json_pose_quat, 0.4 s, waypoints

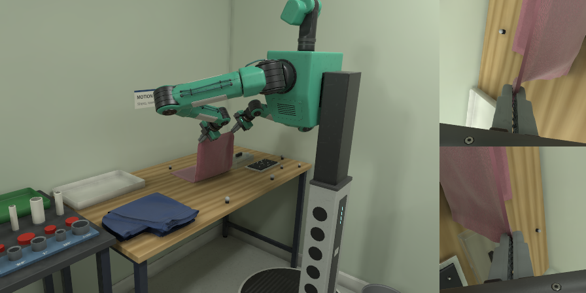R 523 -135 264, 70 -2 -71, 71 1 70, 3. L 533 130 256, 71 -8 -70, -71 -2 -71, 3. Base. Camera -605 1373 702, 61 -75 -27, -77 -64 3
{"right": {"position": [0.523, -0.135, 0.264], "rotation": [0.276, 0.655, 0.654, 0.258], "gripper": 0.003}, "left": {"position": [0.533, 0.130, 0.256], "rotation": [0.241, -0.646, 0.659, -0.300], "gripper": 0.003}, "base": [0.000, 0.000, 0.000]}

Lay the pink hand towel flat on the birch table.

{"right": {"position": [0.407, -0.136, 0.154], "rotation": [0.273, 0.666, 0.642, 0.264], "gripper": 0.000}, "left": {"position": [0.425, 0.129, 0.150], "rotation": [0.246, -0.633, 0.674, -0.292]}}
